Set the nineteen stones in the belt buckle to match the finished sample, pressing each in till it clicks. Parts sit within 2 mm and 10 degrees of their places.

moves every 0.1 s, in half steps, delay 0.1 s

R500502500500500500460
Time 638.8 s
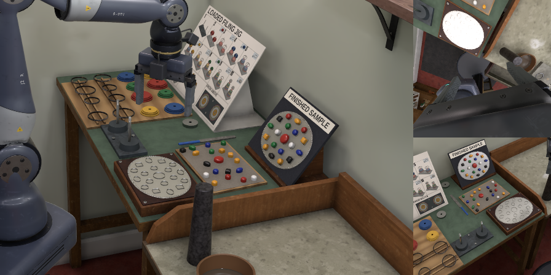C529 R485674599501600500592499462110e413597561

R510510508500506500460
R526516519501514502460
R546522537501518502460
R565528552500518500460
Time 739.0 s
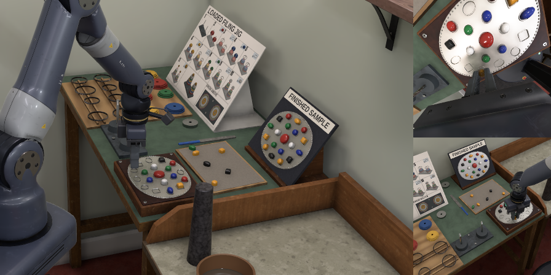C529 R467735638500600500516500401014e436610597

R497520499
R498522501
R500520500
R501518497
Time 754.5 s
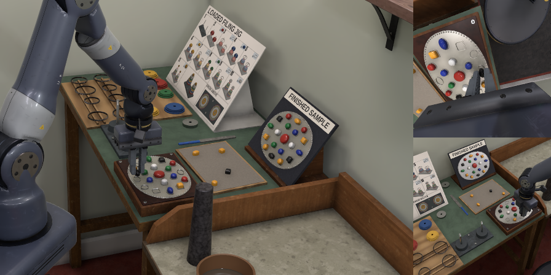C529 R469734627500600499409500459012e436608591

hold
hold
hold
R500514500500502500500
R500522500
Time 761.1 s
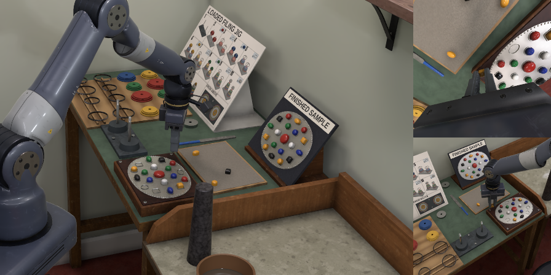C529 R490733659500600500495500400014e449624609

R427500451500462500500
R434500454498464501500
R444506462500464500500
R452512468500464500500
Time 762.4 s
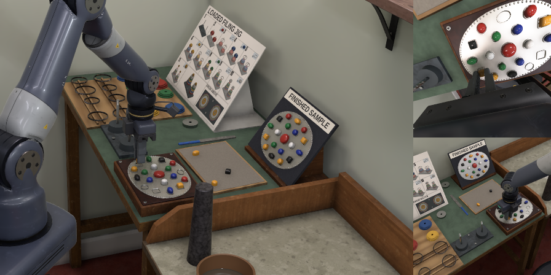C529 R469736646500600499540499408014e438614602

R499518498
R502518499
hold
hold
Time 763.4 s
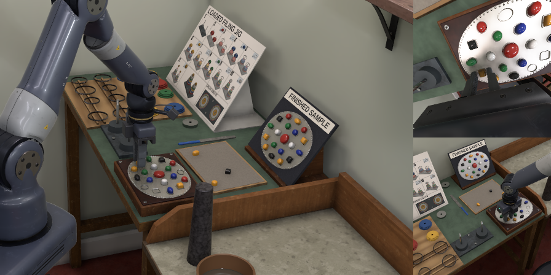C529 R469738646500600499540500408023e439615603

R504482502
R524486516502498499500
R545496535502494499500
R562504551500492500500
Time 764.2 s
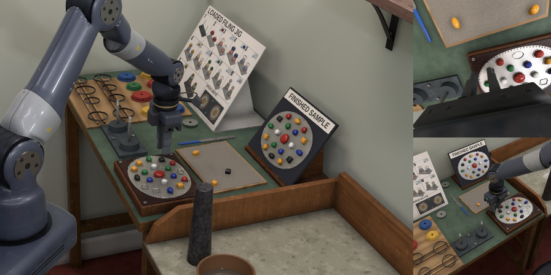C529 R486734659500600500547500412024e446622609

R576516561502492499500
R566526553502492499500
R551532541502492499500
R532530525502494499500
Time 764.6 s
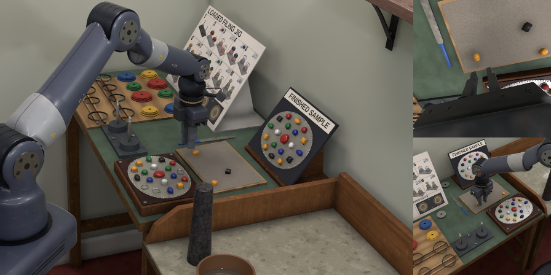C529 R502737673500600499552500415024e456637617

R515524512502496499500
R505514504
hold
R499500498500500500500
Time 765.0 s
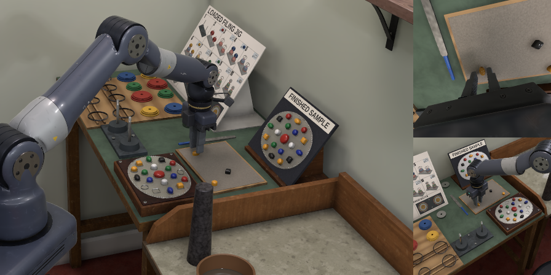C529 R507742676500600500555500416024e459644620

hold
R499502498
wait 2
R499498498
R499496498
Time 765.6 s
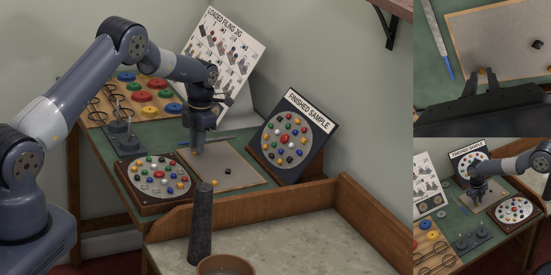C529 R507742676500600500555500416024e459644620

R499496498
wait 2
R499502498
R499510498
R499518498
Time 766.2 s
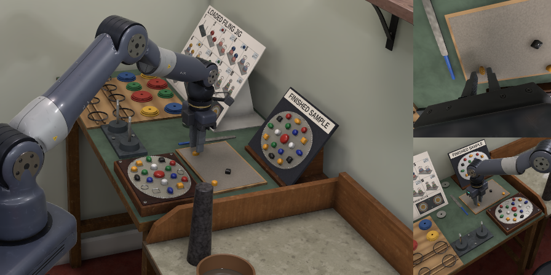C529 R507741676500600500555500416024e459643620

R499518498
R499512498
hold
hold
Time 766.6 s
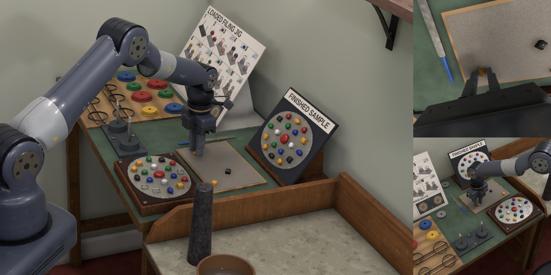C529 R507744676500600500555500416024e459645621

R501500497500500500476
hold
hold
hold
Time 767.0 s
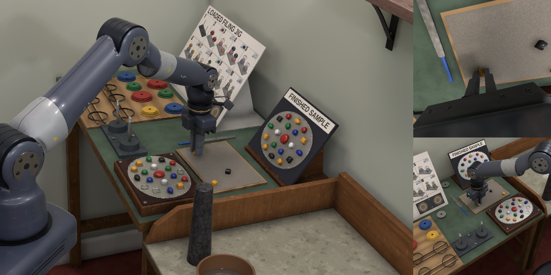C529 R507744676500600500555500416013e459645621

R499498498
R499486498
R499474498500498500500
R497474492500486500500
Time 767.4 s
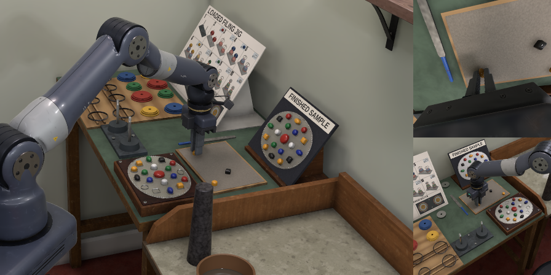C529 R507743676500600500555500416012e459644620

R495480484500472500500
R493482474500464500500
R492482468500462500500
R490482461500464500500
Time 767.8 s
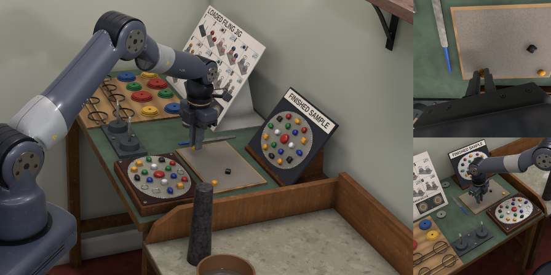C529 R506738673500600500569500428012e458639618

R488484458500464500500
R487488456500464500500
R489490455500464500500
R489492455500464500500
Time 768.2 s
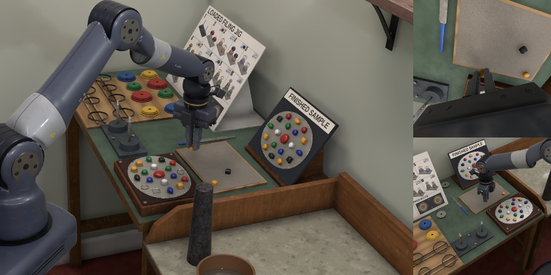C529 R504734665500600500586500449012e456632612

R488494454500464500500
R486496455500464500500
R488496454500464500500
R488498454498464501500
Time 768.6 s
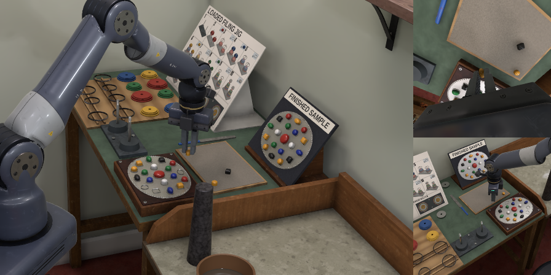C529 R501733655500600500597500474012e454625607

R489500455500466500500
R489504460500466500500
R490508464500464500500
R493508469500464500500
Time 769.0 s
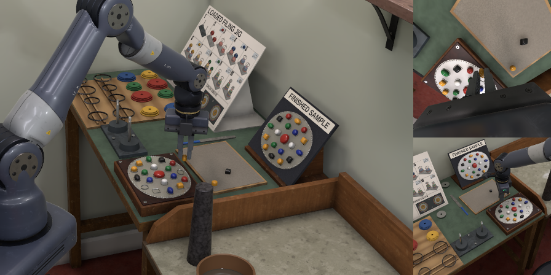C529 R499732646500600500600500500012e452621601

R493510474500464500500
R495512480500464500500
R495512484500466500500
R498510489500476500500
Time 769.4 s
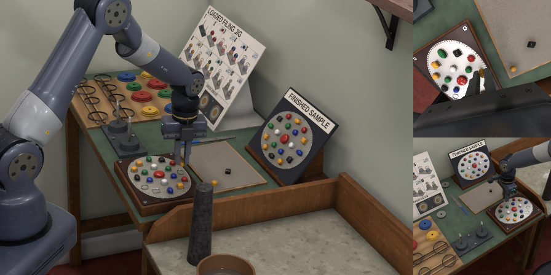C529 R497733640500600500596500528012e451619599

R497510492500486500500
R498510497500492500500
hold
hold
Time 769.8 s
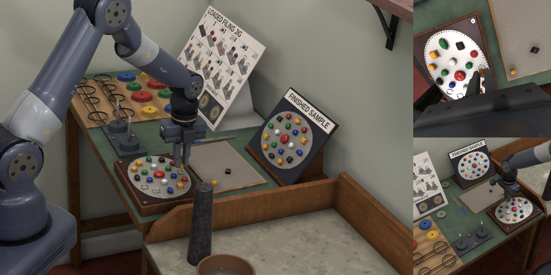C529 R497734639500600500592500540012e451618598

hold
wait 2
R499510498
hold
hold
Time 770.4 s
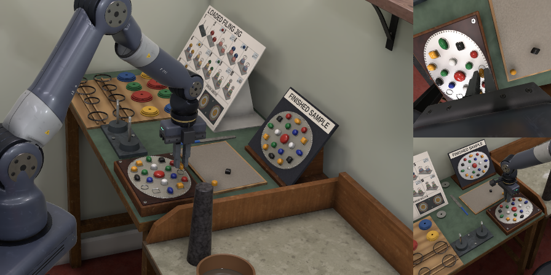C529 R497734639500600500591500541012e451619598

R500506500
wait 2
R499512498
R499518498
R500522500
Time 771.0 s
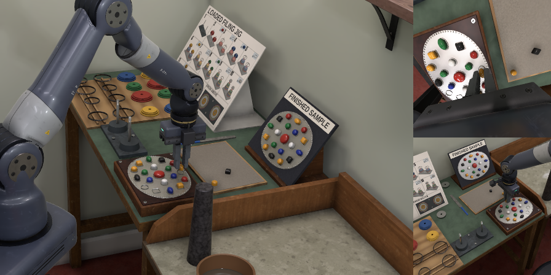C529 R497735639500600500591500541012e452619599

R502522499
R499520498
R499516498
R500516500
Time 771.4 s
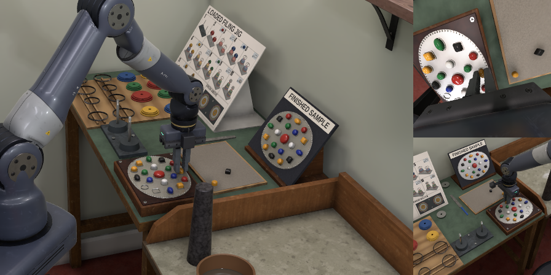C529 R497738639500600500591500541012e453620600

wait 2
R500512500
R499510498500500500514
R499510498500500500506
hold
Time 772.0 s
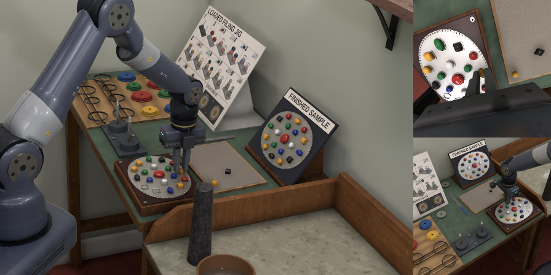C529 R497738639500600500591500541017e453620600

hold
R500502500
R500492500
R503482498500502500500
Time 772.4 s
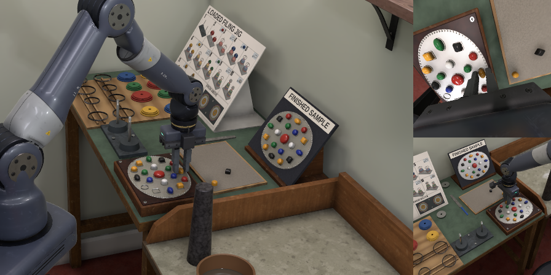C529 R497738639500600500591500541018e453620600

R526484496500510500500
R553496495500516500500
R575508491500520500500
R584516491500522500505
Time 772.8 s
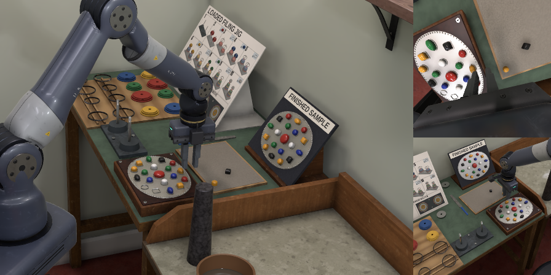C529 R505734639500600500594500533018e454621599

R573528493500522500500
R553536495500520500500
R531536497502514499500
R513528499502508499500
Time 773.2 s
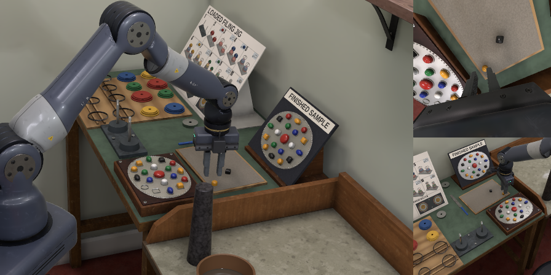C529 R519739637499600500598501518023e464629599

R503518498
R499510498
hold
hold
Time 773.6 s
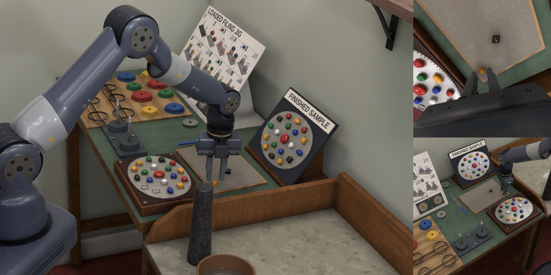C529 R520741637500600500599500516023e466631600

R499514498
R499522498
R499522498
R498516501
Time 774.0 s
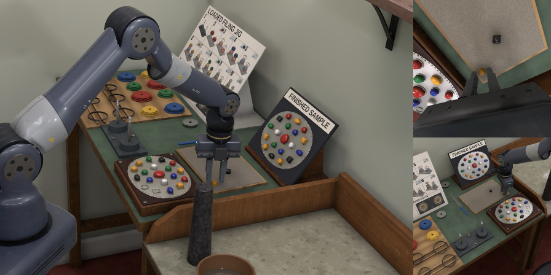C529 R520743637500600500599500516023e466632600

hold
hold
R499506498500500500477
hold
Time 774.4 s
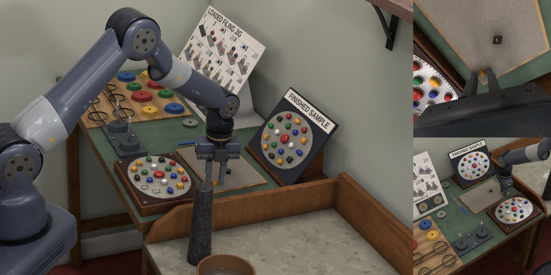C529 R520744637500600500599500516023e467632601

hold
hold
R499502498
R499490498
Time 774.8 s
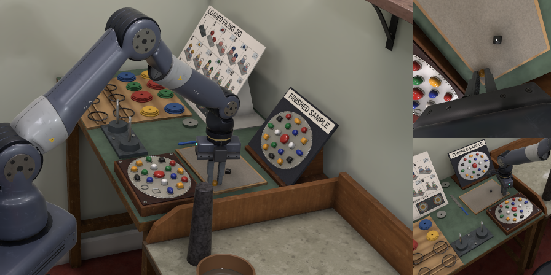C529 R520744637500600500599500516014e467633601

R496474498500502500500
R483462492500506500500
R464456484500510500500
R437466471500512500500
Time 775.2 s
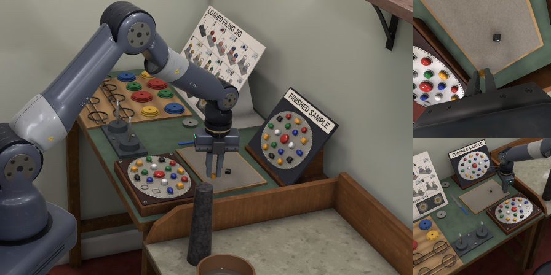C529 R517738636500600500599500513014e464629599

R418476462500514500500
R405490457498514501500
R405498457498512501500
R403506457500512500500
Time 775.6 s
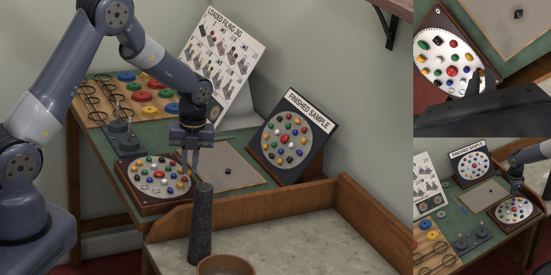C529 R500732628500600500600500503014e453617593

R407506459500514500500
R416508463498514501500
R430512466499512503500
R450516477501508502500
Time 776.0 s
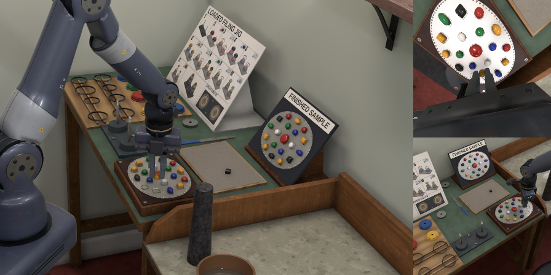C529 R481733620500600500600500493014e442609588

R471516487500506500500
R487512494
R496510498
hold
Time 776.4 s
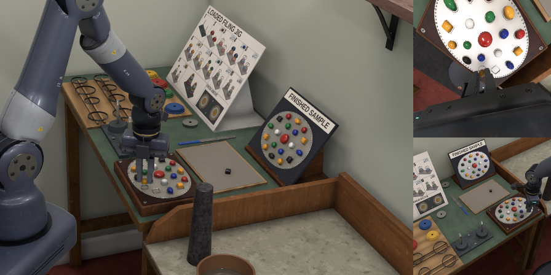C529 R475734618500600500599500489014e439607587

hold
R500512500
R501520502
R501524502
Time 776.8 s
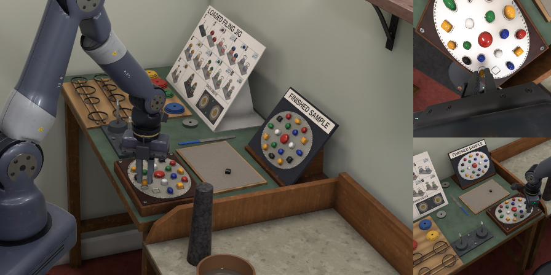C529 R475735618500600500599500489014e439608587

R502522499
R499518498
R499516498
hold
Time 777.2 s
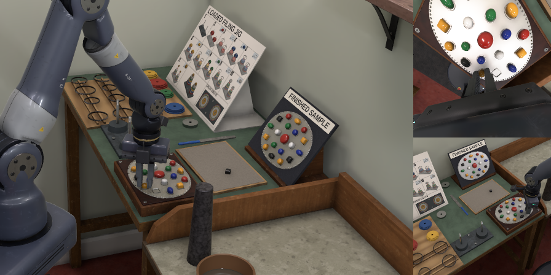C529 R475738618500600500599500489014e441609589

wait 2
R500512500
R500510500500500500515
R500510500500500500506
hold
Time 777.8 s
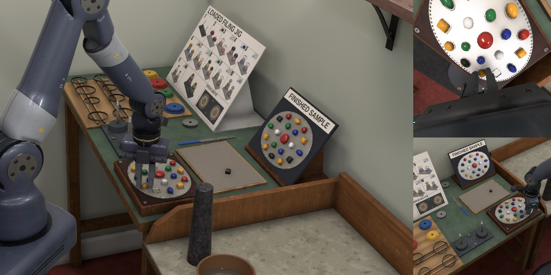C529 R475738618500600500599500489023e441609589

hold
R499502498
R499492498
R506482501
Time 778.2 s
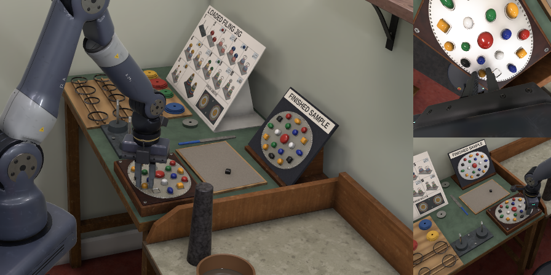C529 R475738618500600500599500489020e441609589

R527486516
R552496534500502500500
R573502549
R583506554500502500503
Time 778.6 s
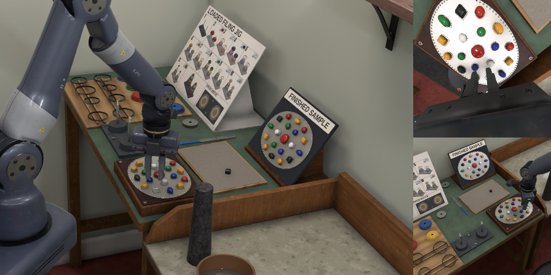C529 R483734623500600500599500489020e442609589

R588508559500502500500
R587508557500502500500
R587508557502502499500
R588510559502502499500
